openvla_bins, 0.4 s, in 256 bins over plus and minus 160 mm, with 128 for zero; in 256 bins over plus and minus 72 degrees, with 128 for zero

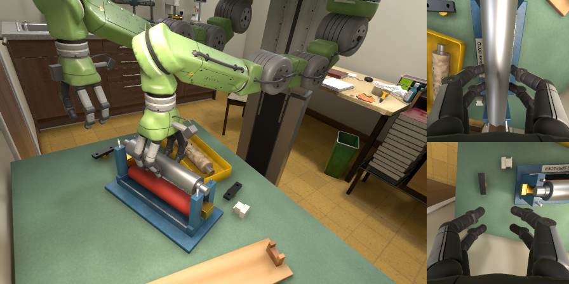R -316 -63 568, -11 83 54, 81 39 -43, 45, tips 18 -30 147, 18 30 146, -18 30 146, -18 -30 146. L -121 52 534, -11 83 55, -57 40 -72, 36, tips 19 25 145, 18 -27 146, -18 -27 146, -18 25 146. Base. Camera 1336, 11 -83 -54

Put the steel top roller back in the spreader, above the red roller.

128 128 128 128 128 128 89 128 128 128 128 128 128 128 128 128 128 128 128 126 146 140 128 128 128 44 128 128 128 128 128 128 128 128 128 128 128 128 128 128 128
